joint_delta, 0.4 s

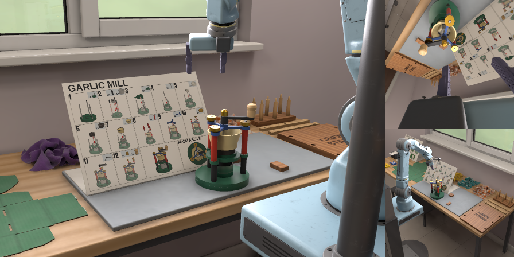R joints -24 8 -9 120 -29 49 -139, 464 72 1090, 24 -15 -96, 47 88 -2, 72. Torso joints 532. Base. Camera -413 693 1252, 81 -50 -29, -52 -85 1

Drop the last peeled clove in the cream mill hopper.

R496483500511491485521500 B500500500
